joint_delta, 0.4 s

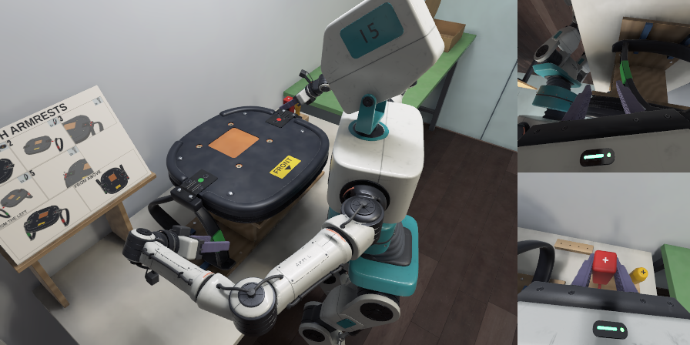R joints 93 109 -107 110 57 -34 36, 446 -606 181, 71 -22 -67, -29 -96 1, 42. L joints 87 61 -89 78 137 -97 103, 419 263 242, -36 -66 -66, 93 -22 -28, 60. Torso joints 329. Base. Camera 86 816 1057, 25 -71 -66, -95 -31 -3

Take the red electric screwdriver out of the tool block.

R499502514502515490488490 B500500500
